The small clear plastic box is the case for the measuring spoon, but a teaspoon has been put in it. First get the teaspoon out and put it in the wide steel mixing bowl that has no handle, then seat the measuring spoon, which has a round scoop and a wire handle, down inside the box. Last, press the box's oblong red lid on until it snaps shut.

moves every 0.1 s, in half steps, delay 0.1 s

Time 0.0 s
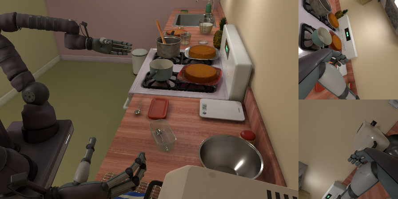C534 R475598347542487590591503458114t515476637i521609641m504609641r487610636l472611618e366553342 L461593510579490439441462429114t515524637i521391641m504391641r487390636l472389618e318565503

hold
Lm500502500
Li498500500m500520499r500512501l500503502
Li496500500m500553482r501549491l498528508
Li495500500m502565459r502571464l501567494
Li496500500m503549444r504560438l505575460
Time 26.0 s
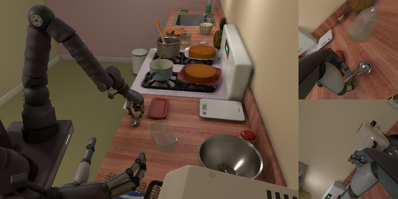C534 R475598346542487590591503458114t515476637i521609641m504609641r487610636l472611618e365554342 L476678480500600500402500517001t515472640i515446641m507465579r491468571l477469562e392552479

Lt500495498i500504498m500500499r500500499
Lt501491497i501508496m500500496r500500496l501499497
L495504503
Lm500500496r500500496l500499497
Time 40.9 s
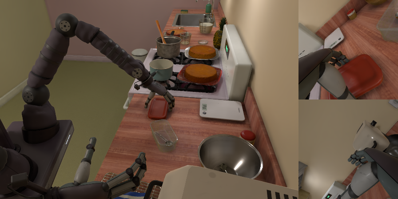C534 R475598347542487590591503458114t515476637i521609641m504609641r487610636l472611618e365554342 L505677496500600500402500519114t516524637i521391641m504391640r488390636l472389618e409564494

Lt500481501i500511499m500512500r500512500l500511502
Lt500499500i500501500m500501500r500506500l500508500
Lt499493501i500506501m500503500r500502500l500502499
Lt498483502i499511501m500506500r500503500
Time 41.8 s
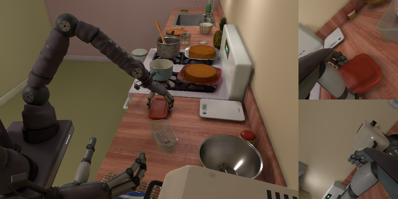C534 R475598347542487590591503458114t515476637i521609641m504609641r487610636l472611618e365554342 L505677496500600500402500519092t515507640i521400641m504400640r487400636l473402620e409564494

Lt499477501m500508500
hold
L498500500
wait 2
L498484500
L497466497
L498440493500498500500
L498420485500494500500
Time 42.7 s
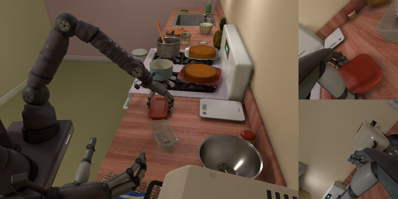C534 R475598347542487590591503458114t515476637i521609641m504609641r487610636l472611618e365554342 L505674496500600500402500519092t515507640i521400641m504400640r487400636l473402620e407562493

L502412461498486500500
L502414436496478499500
L503432408496470501500
L503448391496464501500
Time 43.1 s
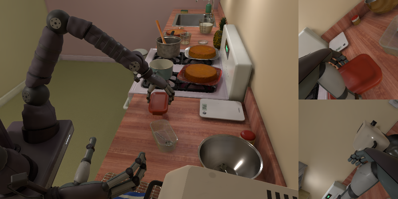C534 R475598347542487590591503458114t515476637i521609641m504609641r487610636l472611618e365554342 L505661489500600498401500511092t515507640i521400641m504400640r487400636l473402620e402557483

L504464379496460501500
L505470375496460499500
L503476381497462497500
L503480391497466497500
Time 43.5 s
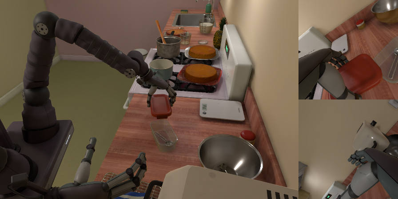C534 R475598346542487590591503458114t515476637i521609641m504609641r487610636l472611618e365554342 L506655469500600496401500489092t515507640i521400641m504400640r487400636l473402620e399557458

L501486416496474499500
L501490438498482500500
L501494465
L500496484500494500500
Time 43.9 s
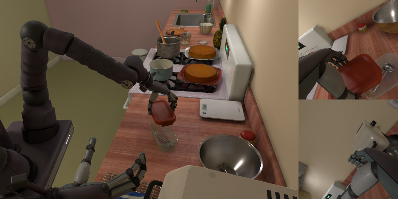C534 R475598346542487590591503458114t515476637i521609641m504609641r487610636l472611618e365554342 L507653456502600494403500475092t515507640i521400641m504400640r487400636l473402620e397559445

hold
Lt498476500r501504500
hold
hold
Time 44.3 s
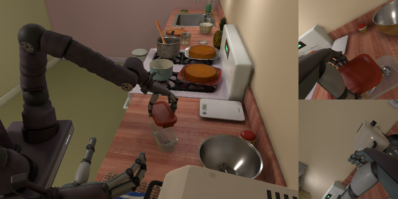C534 R475598346542487590591503458114t515476637i521609641m504609641r487610636l472611618e365554342 L507653454502600494404500472092t515507640i521400641m504400640r487400636l473402620e397560442

L497502487
L496506468
L494510441498500500500
L494512424t500478500
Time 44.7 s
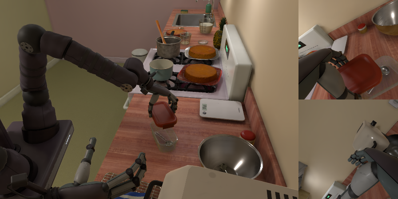C534 R475598346542487590591503458114t515476637i521609641m504609641r487610636l472611618e365554342 L507653451502600494404500472092t514506640i521400641m504399640r488399636l473402620e397561439

L494516424
L495520437
L496526460498500500500
L497530479
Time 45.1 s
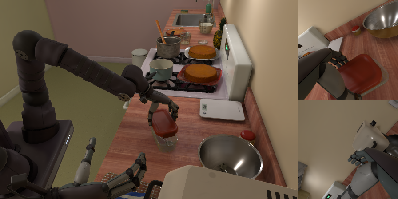C534 R475598346542487590591503458114t515476637i521609641m504609641r487610636l472611618e365554342 L507656440502600494404500472092t515506640i521400641m504399640r488399636l473402620e396564433

L499528489
L500522494
L500514492
L500506492
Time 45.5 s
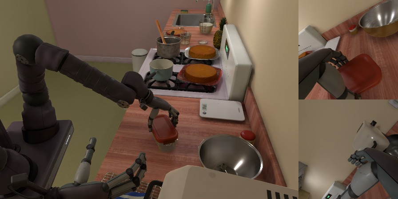C534 R475598346542487590591503458114t515476637i521609641m504609641r487610636l472611618e365554342 L507661437502600493404500473092t515506640i521400641m504399640r488399636l473402620e397566430

L500502494501500494500
L497502497502500490500
L494504499504500484500
L494506500504500484500
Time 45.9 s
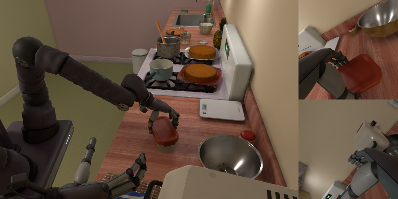C534 R475598346542487590591503458114t515476637i521609641m504609641r487610636l472611618e365554342 L507662436505600494404503473092t515506640i521400641m504399640r488399636l473402620e396568427

L500502502503500486500
L503500505
L509500506
L509500506500500502500
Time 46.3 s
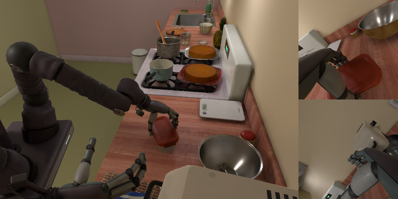C534 R475598346542487590591503458114t515476637i521609641m504609641r487610636l472611618e365554342 L507663436512599496404510473092t515506640i521400641m504399640r488399636l473402620e394570423

L509504504498500510500
L507506504497500514500
L505508505496500516500
L503508505497500512500
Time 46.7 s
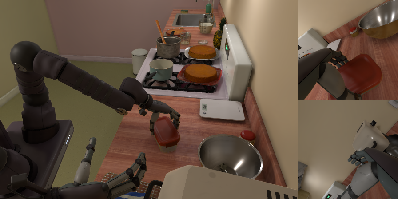C534 R475598346542487590591503458114t515476637i521609641m504609641r487610636l472611618e365554342 L509664436507600495404505473092t515506640i521400641m504399640r488399636l473402620e398569427

L501510502496500507500
L500510502
L500508502
hold
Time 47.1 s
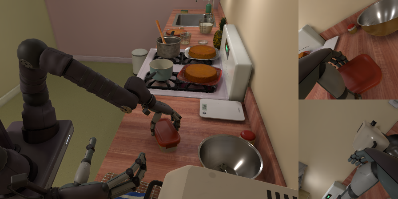C534 R475598346542487590591503458114t515476637i521609641m504609641r487610636l472611618e365554342 L509665436502600493404501473092t515506640i521400641m504399640r488399636l473402620e400569429

hold
L498506501
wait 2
L498510501t501473500i500518500m500510500r500505501
L498514501t501471500i500519500
L498518501
L498522501
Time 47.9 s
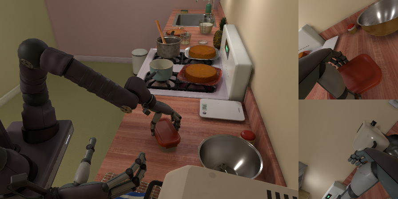C534 R475598346542487590591503458114t515476637i521609641m504609641r487610636l472611618e365554342 L509665436503600493404501473092t515507640i521400641m504400640r488400636l473402620e401569429

hold
Lt502468499i499518500r500504500
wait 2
L497524503t502460498i500522500m501512500r500506500
L497528503t502458497i500524500
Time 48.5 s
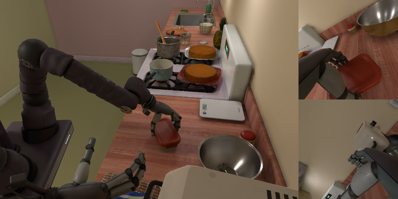C534 R475598346542487590591503458114t515476637i521609641m504609641r487610636l472611618e365554342 L509665436503600493404501473091t515506641i521400640m504400640r487400635l473402620e401569429

L497534503
L498536501i499524500r500507501
L498536501
hold
hold
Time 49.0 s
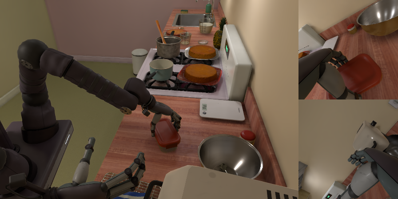C534 R474598346542486590591503458114t515476637i521609641m504609641r487610636l472611618e365554342 L509666436504600493404502473091t515507641i521401640m504400640r487400635l473402620e401570428

L497520503t502463498i500520500m500510500r500506501
L497510503t501468499i500518501m500509500r500505501
L498498501t501471500i500516501m500508501
L500490502t501474500i500515501m500507501r500504501
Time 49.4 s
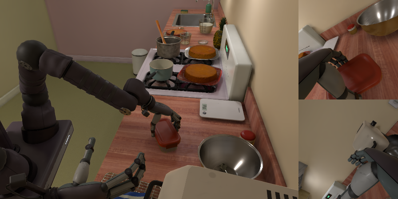C534 R475598346542487590591503458114t515476637i521609641m504609641r487610636l472611618e365554342 L509666436504600493404502473092t515507641i521400640m504400640r487400636l473402620e400570428

L500484502t501476500i500514501
L498482501t500477500r500504500
L498484501500500502500t499479500i500514501r500503500
hold
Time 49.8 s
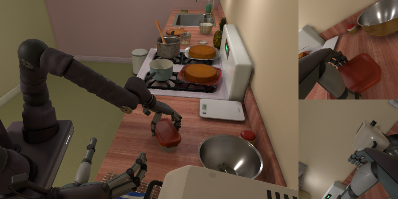C534 R475598346542487590591503458114t515476637i521609641m504609641r487610636l472611618e365554342 L510665436503600493404501473092t516506641i521399641m503399640r487399636l473402620e400569429

Lt499480501m501508500
hold
Lt498481501i500514501
Li499513501m500507500
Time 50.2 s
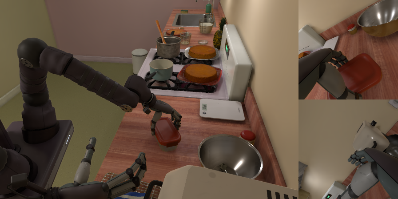C534 R475598346542487590591503458114t515476637i521609641m504609641r487610636l472611618e365554342 L509664436502600493404500473092t516507641i521400641m504399641r487399636l473402620e400568429

Lm500506500
Lt500479501i500511501
hold
L497504503
L497510503
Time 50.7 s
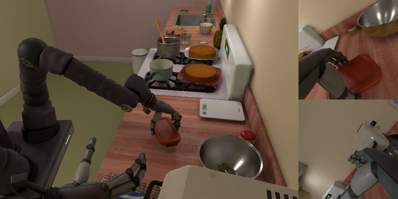C534 R475598346542487590591503458114t515476637i521609641m504609641r487610636l472611618e365554342 L509664436502600493404500473093t515507640i521400641m504400641r487399636l473402620e400568429

L497510503
L498506501
hold
hold
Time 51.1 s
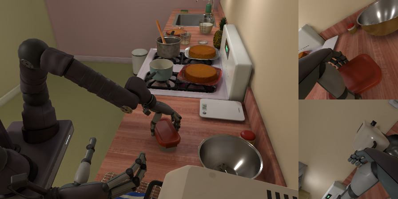C534 R475598346542487590591503458114t515476637i521609641m504609641r487610636l472611618e365554342 L509665436502600493404500473093t515507640i521400641m504400641r487399636l473402620e401569429

hold
Lt501489501i500506500m500503500r500502500
Lt500499500i500501500m500501500r500501500
Lt500502500i500498500m500498500r500498500l500498500
Lt499504500i500496500m500496500r500496500l500497500
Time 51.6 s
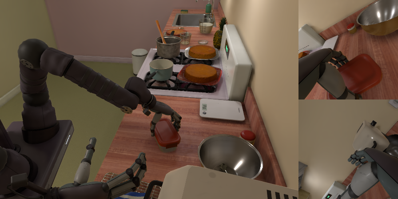C534 R475598346542487590591503458114t515476637i521609641m504609641r487610636l472611618e365554342 L509665436502600493404500473095t515509640i521399641m504399640r487399636l473402620e401569429

Lt500510499i500492500m500491500r500490500l500492500
Lt500513498m500493500r500492500l500491499
Lt500511498
Ll500497499
